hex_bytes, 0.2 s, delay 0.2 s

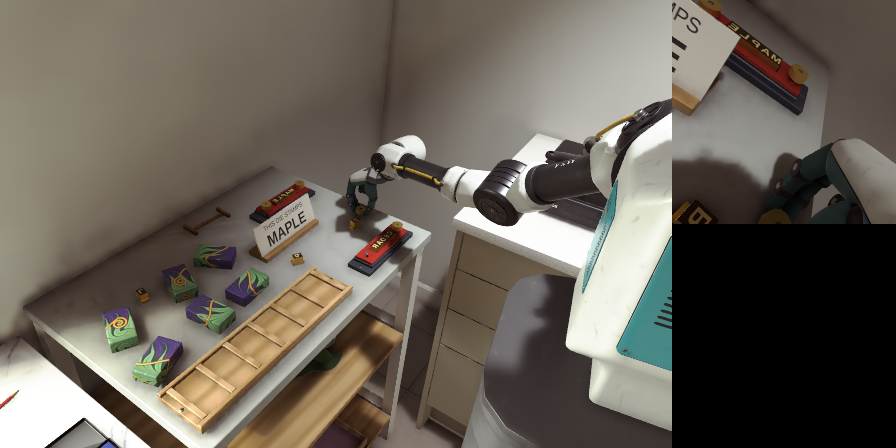R 98 777 1175, 0 100 0, -75 0 66, 21, tips 15 28 125, 24 64 126, 7 64 126, -10 41 66, -21 39 60. Base. Camera 1654, 2 58 82, 100 -4 0

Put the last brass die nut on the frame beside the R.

8157E8763806802772F6E80180C7F77FA7ED7F88037F47F38008007EA80C8007EE800800800
